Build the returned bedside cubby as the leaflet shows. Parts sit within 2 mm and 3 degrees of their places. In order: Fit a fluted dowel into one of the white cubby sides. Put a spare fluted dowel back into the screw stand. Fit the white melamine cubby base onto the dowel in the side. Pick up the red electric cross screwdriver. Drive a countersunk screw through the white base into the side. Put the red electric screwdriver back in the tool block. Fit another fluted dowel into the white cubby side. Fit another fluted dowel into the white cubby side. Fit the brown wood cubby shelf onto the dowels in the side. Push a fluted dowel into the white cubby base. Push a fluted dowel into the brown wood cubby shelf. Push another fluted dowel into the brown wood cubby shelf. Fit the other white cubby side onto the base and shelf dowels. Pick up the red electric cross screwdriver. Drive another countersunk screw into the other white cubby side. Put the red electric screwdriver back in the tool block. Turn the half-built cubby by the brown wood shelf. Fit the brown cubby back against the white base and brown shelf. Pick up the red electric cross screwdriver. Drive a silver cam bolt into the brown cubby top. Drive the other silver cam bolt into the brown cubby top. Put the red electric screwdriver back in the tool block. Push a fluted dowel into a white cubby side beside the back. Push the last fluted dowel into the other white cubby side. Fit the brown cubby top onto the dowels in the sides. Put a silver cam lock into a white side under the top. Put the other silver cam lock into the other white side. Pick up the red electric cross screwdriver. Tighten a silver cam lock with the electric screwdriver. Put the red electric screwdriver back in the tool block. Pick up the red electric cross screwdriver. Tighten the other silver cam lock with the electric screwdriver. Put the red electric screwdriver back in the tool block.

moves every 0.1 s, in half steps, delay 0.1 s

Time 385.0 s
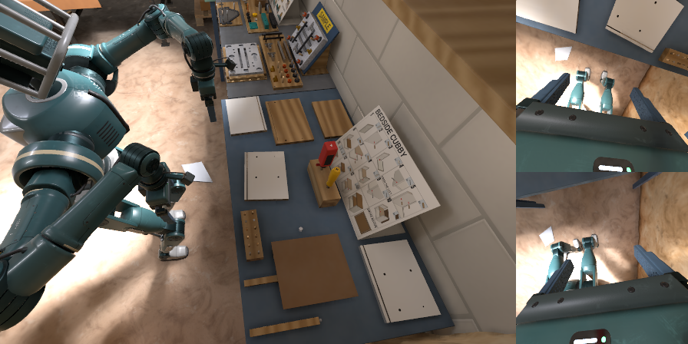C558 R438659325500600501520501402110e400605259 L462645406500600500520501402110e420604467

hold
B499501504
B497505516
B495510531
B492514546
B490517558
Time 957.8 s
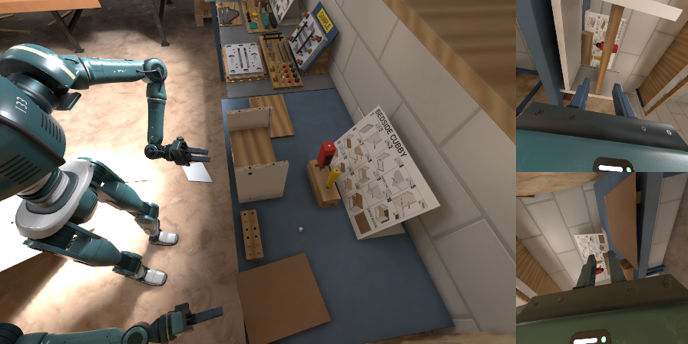C558 R477694256595517527484599496022e352666237 L454690387599499488499400499040e403639450

R507516501501502502500
R516532502
R525546503
R531560503
R533564502
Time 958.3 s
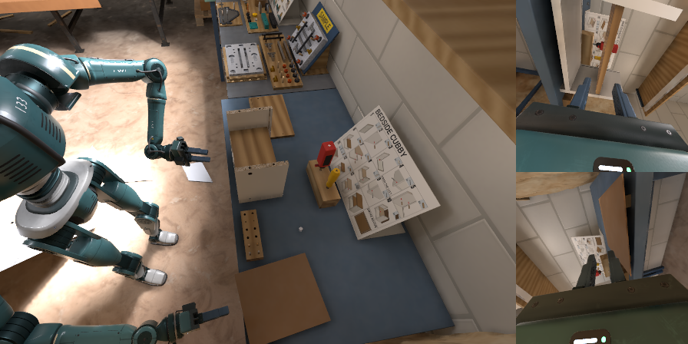C558 R482704257595517526483599496022e359672246 L454690387599499488499400499040e403639450

R529558503502500499500
R526546505
R524530506
R524514506
R526504507
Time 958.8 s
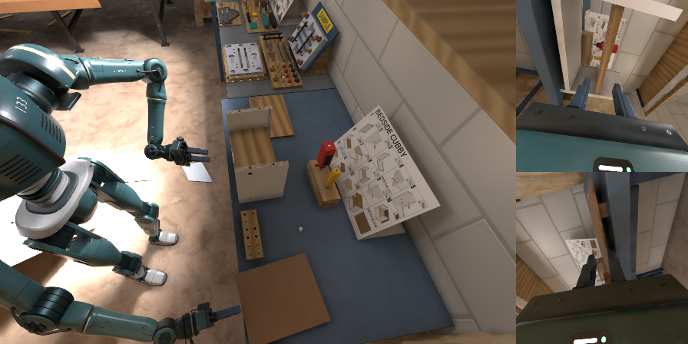C558 R490715258595516526484599497022e371673258 L454690387599499488499400499040e403639450

R528500506
R527500504501502497500
R521500504501500493500
R513502499503500490500
R504502499504500488478
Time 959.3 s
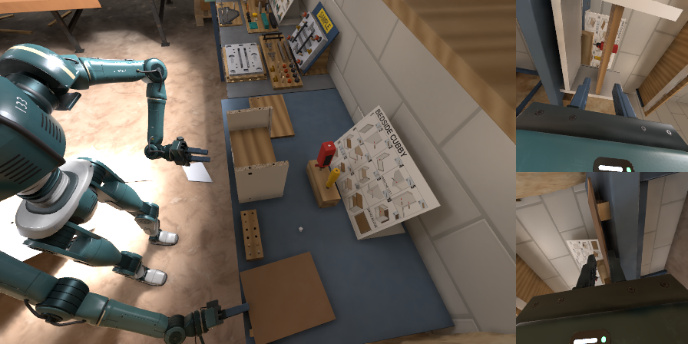C558 R495716259596512526488599499022e382668263 L454690387599499488499400499040e403639450

R500502500504500488500
R498500501503500490500
R497494503501500493500
R496494501500500496500
R497486497502500495500
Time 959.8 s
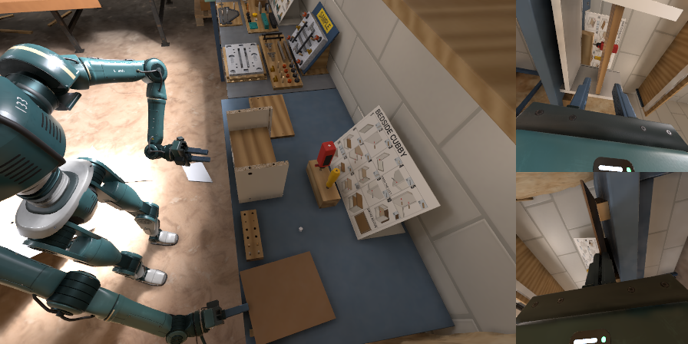C558 R494715260596503526497600501002e389664266 L454690387599499488499400499040e403639450

R492474497502500495500
R488466498502500495500
R485458500
R484450498
R484450498
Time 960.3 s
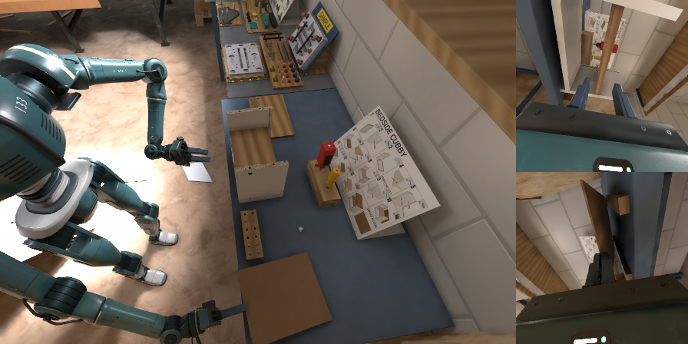C558 R491704258597501526499600502003e373673262 L454690387599499488499400499040e403639450

R489458500
R494472500
hold
hold
R499498498
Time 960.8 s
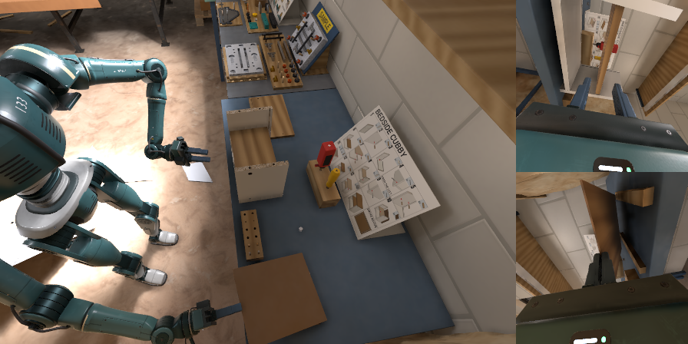C558 R490700258596500526499600502003e368675259 L454690387599499488499400499040e403639450

hold
R500498500499500498500
hold
R500498500501500497500
hold
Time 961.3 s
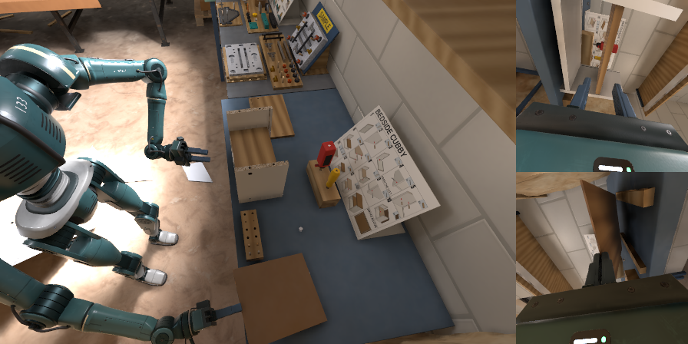C558 R490700258596499526500600502003e368675259 L454690387599499488499400499040e403639450

hold
R500492500
R500482500
R498462501
R498438501
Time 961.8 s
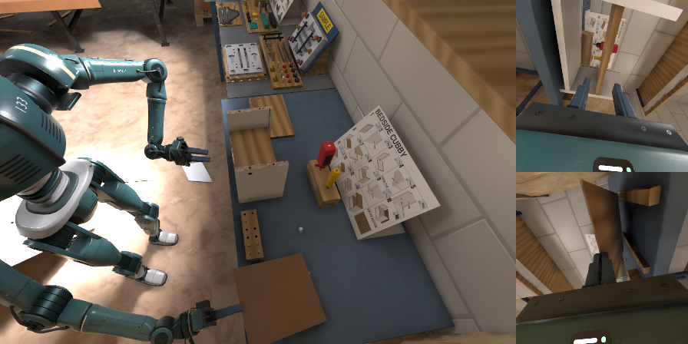C558 R490696258597499526500600502003e366675257 L454690387599499488499400499040e403639450

R500414500
R499400498
R499398498
R497404499
R498432501500500500500
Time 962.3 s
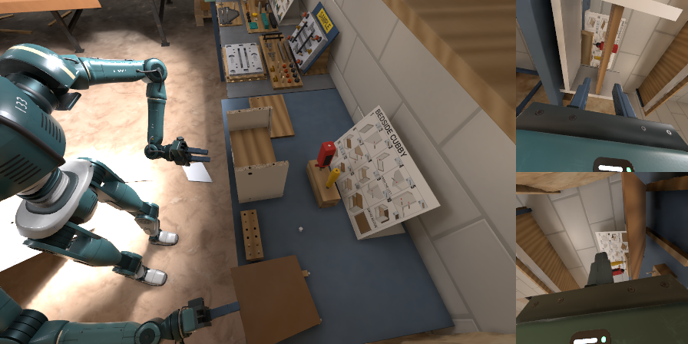C558 R490668258596499527500600502000e362666240 L454690387599499488499400499040e403639450

R500468500
R500494500500500500500
hold
hold
R496504500501500502522
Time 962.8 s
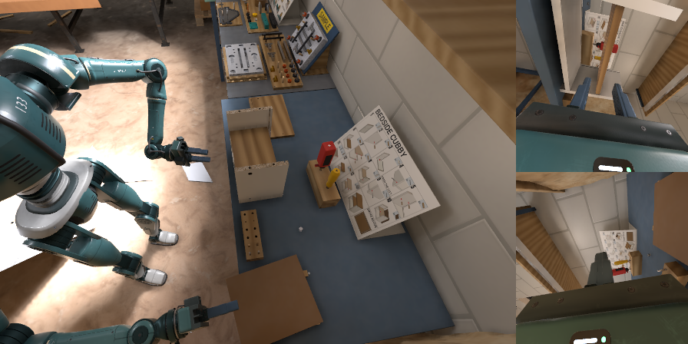C558 R490666258596499526500600502000e362663237 L454690387599499488499400499040e403639450

R490512496500500504500
R473530491497498508500
R457548485496496512500
R444564479495496515500
R440576479494496517500
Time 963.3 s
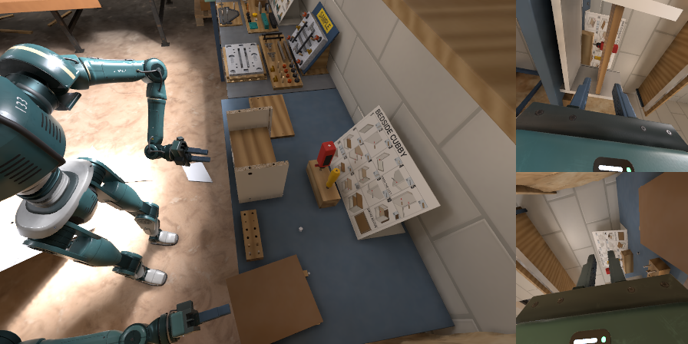C558 R481676255596508528491600500022e354661232 L454690387599499488499400499040e403639450

R450578483495496515500
R465570488498496512500
R481552495499498507500
R493532499
hold
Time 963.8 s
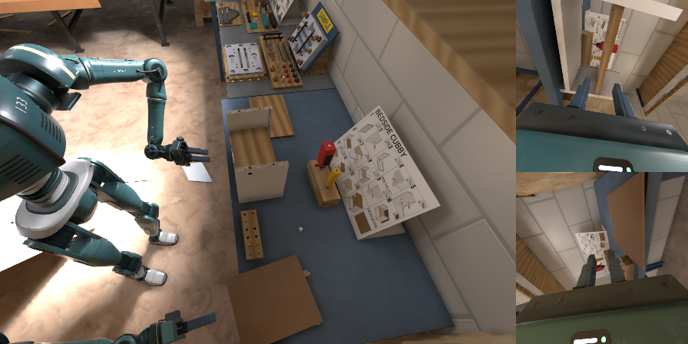C558 R473692252594518530483598496022e348665234 L454690387599499488499400499040e403639450

R500506500
hold
hold
hold
R502504499
R505514502
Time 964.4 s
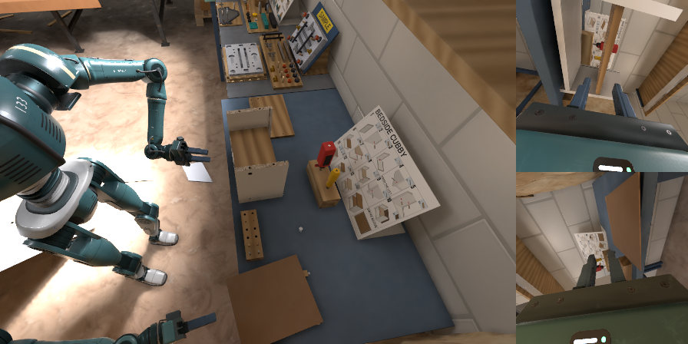C558 R473693252594518530483598496022e348665235 L454690387599499488499400499040e403639450

R512532504
R520550503e528530543
R525562503499500498500e537532554
R526568505e545528560
R524564506e546522555
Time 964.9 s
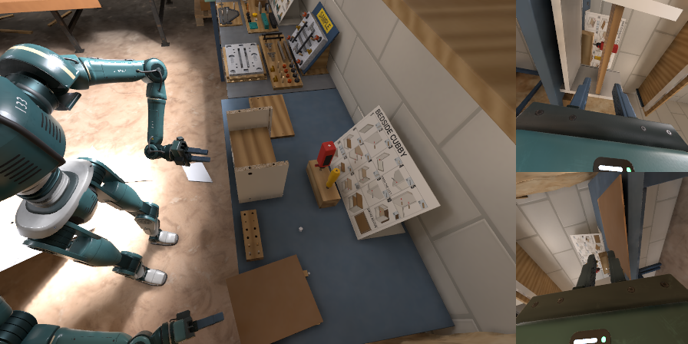C558 R478708253594517530484599496022e356673247 L454690387599499488499400499040e403639450

R522552506e546512544
R522534506500500500500e540502531
R522516506e536496520
R526506507e531494513
R529502508
